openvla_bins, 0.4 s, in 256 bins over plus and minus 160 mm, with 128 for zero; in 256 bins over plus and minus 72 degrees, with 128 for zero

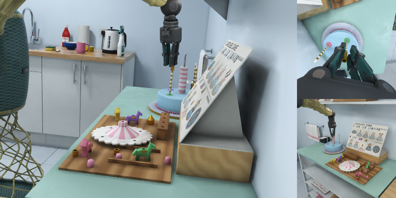R 96 -164 1324, 2 93 36, -79 -20 57, 15. Base. Camera 1244, 8 -96 -25

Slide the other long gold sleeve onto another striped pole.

123 182 142 128 128 128 0 128 128 128
